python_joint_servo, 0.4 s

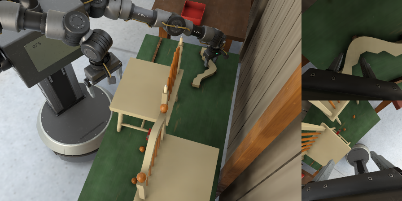R joints 155 -11 -134 90 -25 63 -157, 456 31 534, 0 0 -100, 0 -100 0, 110. L joints 64 50 -128 15 -46 46 -112, 432 751 36, 0 0 -100, -22 -98 0, 52. Torso joints 556. Base. Camera 981 -229 1375, -38 34 -86, 66 75 1
right.servo_j([2.699, -0.186, -2.333, 1.562, -0.443, 1.101, -2.736])
right.gripper.move(0.110)
left.servo_j([1.120, 0.871, -2.237, 0.267, -0.800, 0.795, -1.950])
left.gripper.move(0.052)
torso.move(0.556)
base.move(0.000, 0.000, 0.000)

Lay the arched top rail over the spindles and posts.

left.servo_j([1.091, 0.859, -2.283, 0.253, -0.715, 0.832, -1.870])
